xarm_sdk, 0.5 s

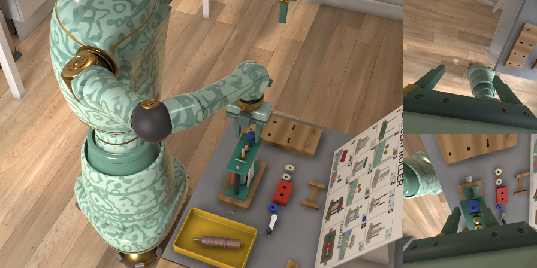R 511 -143 156, 1 -1 -100, 100 -1 1, 45. L 491 297 269, 0 -1 -100, 0 -100 1, 110. Base. Camera 768 -1089 1280, -25 61 -75, 93 37 -2
right.set_servo_cartesian([510.9, -142.6, 156.4, 179.2, 0.7, 89.3])
right.set_gripper_position(350)
left.set_servo_cartesian([490.8, 296.7, 269.0, 179.7, 0.0, 0.0])
left.set_gripper_position(850)
base.move(0.0, 0.0, 0.0)

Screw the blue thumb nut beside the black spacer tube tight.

right.set_servo_cartesian([480.4, -146.8, 157.1, 179.8, 0.9, 89.2])
right.set_gripper_position(341)
left.set_servo_cartesian([489.3, 295.6, 270.0, 179.8, -0.1, 0.0])
base.move(-0.2, -0.3, -0.1)
